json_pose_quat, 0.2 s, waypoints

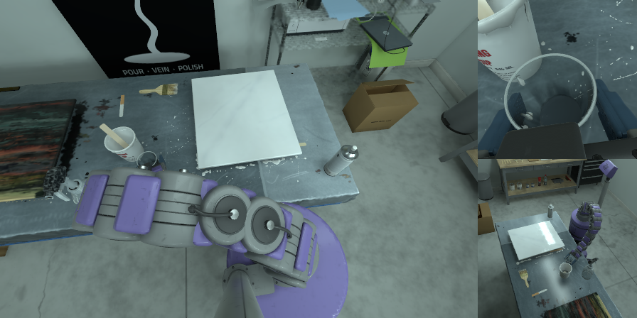R 431 452 52, 81 25 -53, 29 -96 0, 82. Base. Camera 34 138 803, 44 -6 -90, -14 -99 0
{"arm": {"position": [0.431, 0.452, 0.052], "rotation": [0.073, -0.866, -0.128, -0.479], "gripper": 0.082}, "base": [0.000, 0.000, 0.000]}

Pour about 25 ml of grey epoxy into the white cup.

{"arm": {"position": [0.430, 0.452, 0.052], "rotation": [0.075, -0.863, -0.127, -0.483], "gripper": 0.079}}
